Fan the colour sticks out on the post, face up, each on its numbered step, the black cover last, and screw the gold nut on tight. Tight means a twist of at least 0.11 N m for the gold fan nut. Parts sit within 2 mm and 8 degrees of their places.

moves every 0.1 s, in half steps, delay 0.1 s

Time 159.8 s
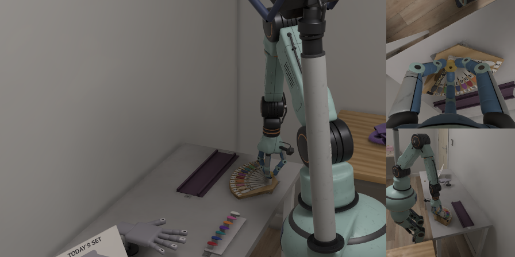C524 R563728673500600500400500494019t500482646i516509646m485509646e564586637

R500500500500612500500
R500500500500612500500
R500498500500612500500
R500498500500610500500
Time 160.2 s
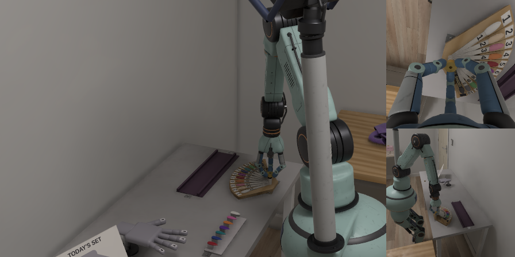C524 R563728673500600500429500571019t500482646i515509646m485508646e564586637

R500500500500610500500
R500500500498610499500
R500498500498612499500
R500498500501612498500
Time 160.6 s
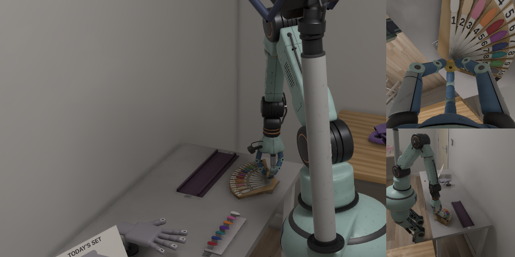C524 R564728673500600500494500600019t500482646i515509646m485508646e564586637

R500500500501610498500
R500500500500610500500
R499498502500610500500
R499498502500610500500
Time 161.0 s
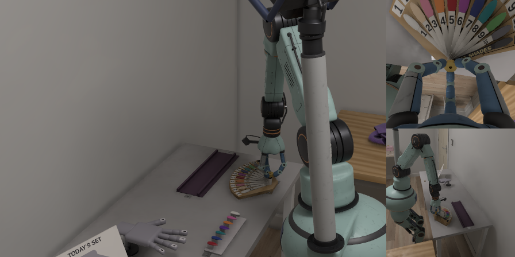C524 R564728673500600500578500563019t500482646i515509646m485508646e564586637

R499500502500610500500
R500498500501610498500
R499498502500610497500
R499500502500612500500
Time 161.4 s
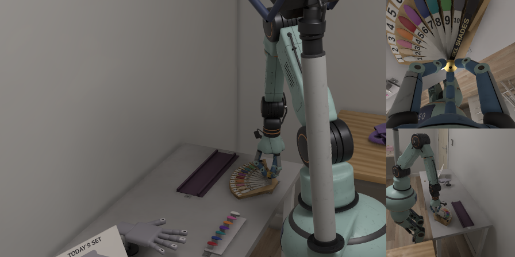C524 R563728673500600500599500485019t500482646i515509646m484508646e564586637

R500498500500610500500
R500498500500610500500
R499498502500610500500t500511495i485491492m516493492
R502498501498590499500t500505498i493496497m507497497
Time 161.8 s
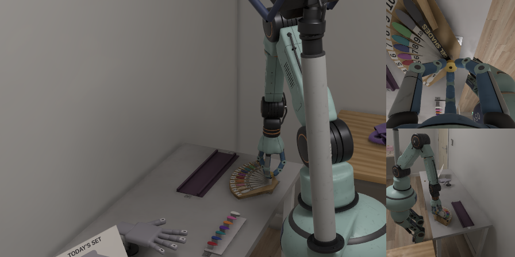C524 R563728673500600500563500423019t500483646i515509646m484508646e564586637

R502498501498564499500t500499500i500501500m499500500
R500500500501538498500t500497500i502501500m498501500
R500500500t500496500i503501500m497501500
R500500500500502500500
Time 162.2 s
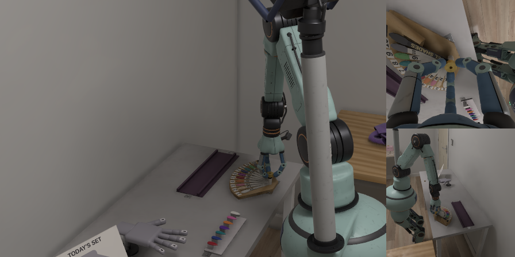C524 R563728673500600500516500401024t500480646i517510647m482510646e564586637

Rt500499500
Rt500499500i502501500m499501500
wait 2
R500500500500488500500
R500500500500472500500t500499501
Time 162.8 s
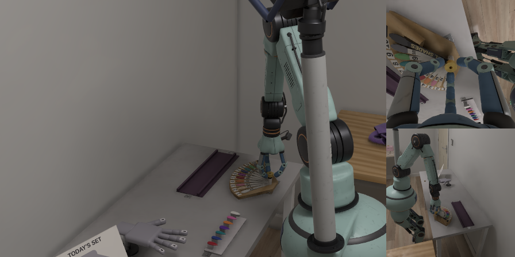C524 R563728673500600500516500401029t500477646i520511647m480511646e564586637

R500500500500442500500
R500500500500410500500
R500500500499394502500
R500500500499390502500
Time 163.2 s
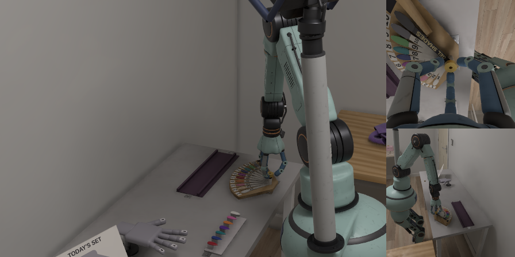C524 R563728673500600500556500417030t500476647i520511647m480511646e564586637

R500500500502390501500
R500500500502390501500
R500500500500390500500
R500500500500390500500
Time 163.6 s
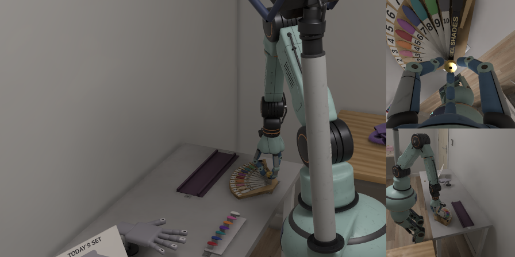C524 R563728673500600500597500475030t500476647i520511647m480511646e564586637

R500500500499388502500
R500500500499388502500
R500500500500390500500
R500500500500390500500
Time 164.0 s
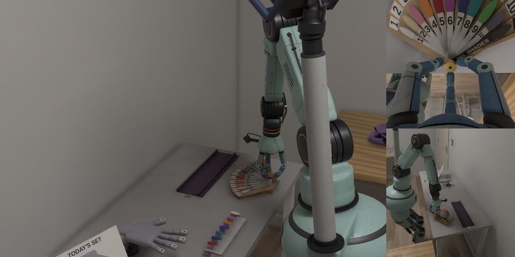C524 R563728673500600500577500563030t500476647i520511647m480511646e564586637

R500500500499388502500
R500500500499388502500
R500500500502390501500
R500500500502390501500
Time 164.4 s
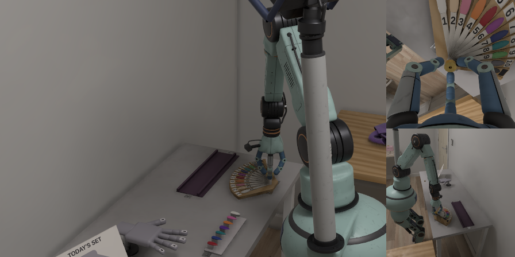C524 R563728673500600500505500600030t500476647i520511647m480511646e564586637

R500500500500390500500
R500500500500388500500
R500500500500390500500
R500500500500390500500
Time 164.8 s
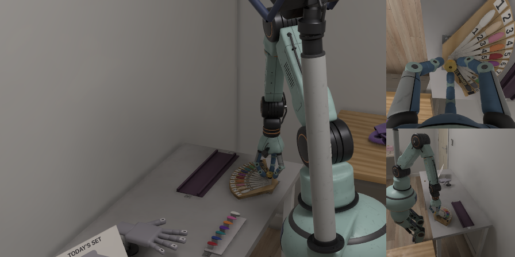C524 R563728673500600500429500570030t500476647i520511647m480511646e564586637

R500500500500388500500
R500500500500388500500
R500500500500388500500
R500500500499390502500
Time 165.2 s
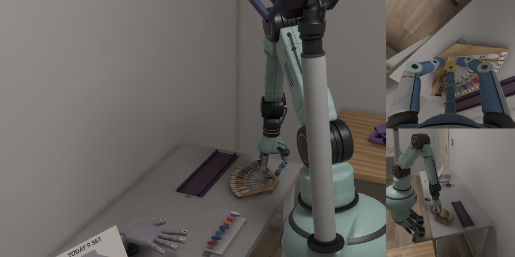C524 R563728673500600500400500494030t500476647i520511647m480511646e564586637

R500500500499390502500
R500500500500390500500
R500500500500410500500
R500500500500440500500t500503500i497499500m502499500
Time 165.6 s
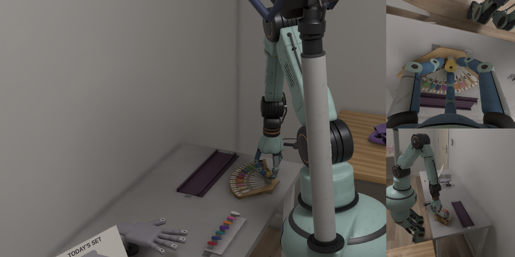C524 R563728673500600500437500422030t500476647i520511647m480511646e564586637

R500500500502460501500t500506500i495497500m504498500
R500502500502468501500t500506500m504498500
R500502500500478500500t500506500m504498500
Rt500502499m501500500
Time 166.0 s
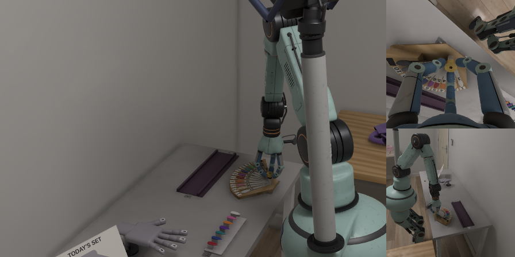C524 R563728673500600500469500405023t500481647i517510647m483510647e564586637

Rt500506496i491494495m508496496
R500500500500500500500t500511494i484490491m514492492
R500500500i486491492m513493493
Rt500510496m512493494
Ri487492493
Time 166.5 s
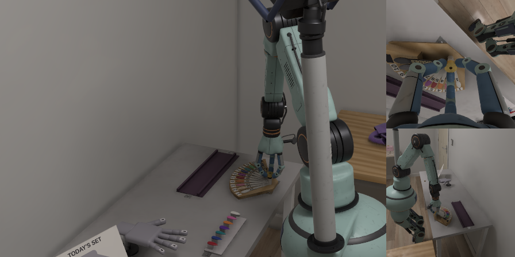C524 R563728673500600500473500404020t500483646i516510647m484509646e564586637

R500500500500516500500
R500500500500540500500
R500500500500568500500
R500500500500594500500
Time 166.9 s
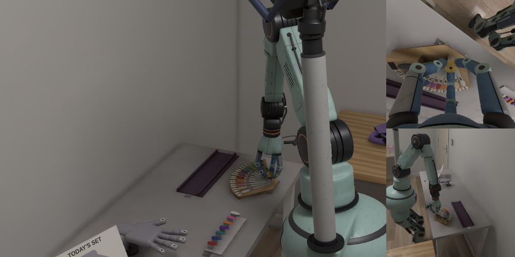C524 R563728673500600500460500408020t500483646i516509647m484509646e564586637

R500500500500606500500t500511495i485491492m513492493
R500500500498608499500t500512494i484490491m514491492
R500500500498610499500t500514494i482489490m516490491
R500500500501610498500
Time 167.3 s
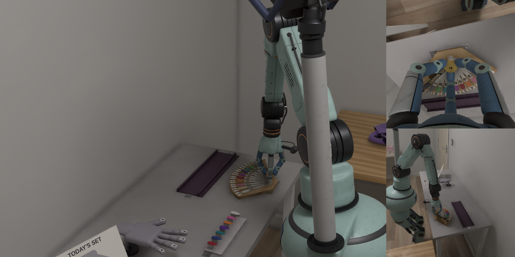C524 R564728673500600500404500471020t500483646i516509647m485509646e564586637

R500498500501610498500
R499498502500612500500
R499500502500612500500
R500500500500610500500
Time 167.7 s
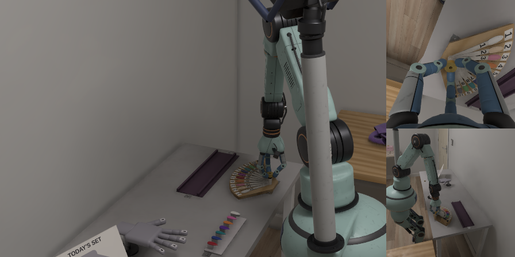C524 R563728673500600500415500552019t500483647i516509647m485509646e564586637

R500498500500610500500
R500498500500612500500t500514493i481490490m515489491
R500500500500610500500
R500500500500610500500
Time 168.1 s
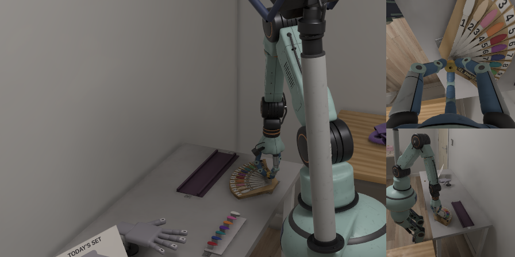C524 R563728673500600500481500598019t500483647i516509647m485509646e564586637

R500498500500610500500
R500498500498610499500
R502500501498612499500
R500500500501610498500
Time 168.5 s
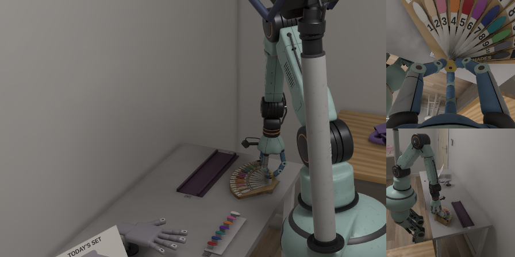C524 R563728673500600500551500586019t500483647i515509647m485509646e564586637

R500498500501612498500
R500498500500610500500
R500498500500610500500
R500498500500610497500
